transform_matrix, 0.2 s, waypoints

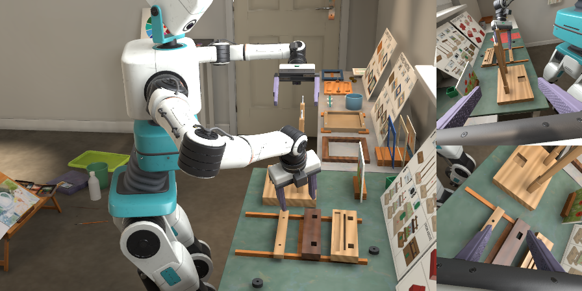R 391 -250 95, 19 43 -88, 96 13 26, 78. L 495 195 236, -23 -83 -50, -96 27 0, 128. Base. Camera 62 -1485 796, 8 92 -38, 99 -11 -4
right matrix: -0.223 0.957 0.185 0.391 0.894 0.125 0.430 -0.250 0.388 0.262 -0.884 0.095; gripper: 0.078
left matrix: -0.137 -0.963 -0.234 0.495 -0.480 0.271 -0.834 0.195 0.867 -0.002 -0.499 0.236; gripper: 0.128
base: 0.000 0.000 0.000

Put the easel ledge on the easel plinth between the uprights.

right matrix: -0.013 0.981 0.193 0.435 0.818 -0.100 0.567 -0.305 0.576 0.165 -0.801 0.085
left matrix: -0.137 -0.962 -0.234 0.496 -0.480 0.272 -0.834 0.196 0.866 -0.002 -0.499 0.236
base: 0.000 0.000 0.001
